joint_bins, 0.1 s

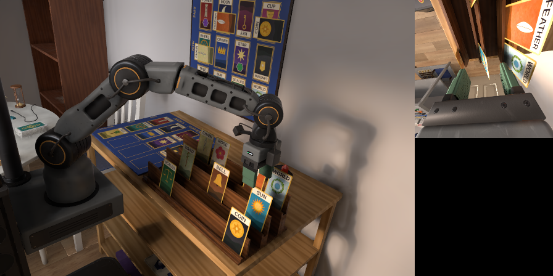R joints 51 38 66 0 76 37, 410 -435 203, 1 0 -100, 100 3 1, 60. Torso joints 432. Base. Camera -162 -832 635, 62 65 -44, 75 -66 6

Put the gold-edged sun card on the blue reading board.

129 132 123 127 130 129 163 128 128 128 128
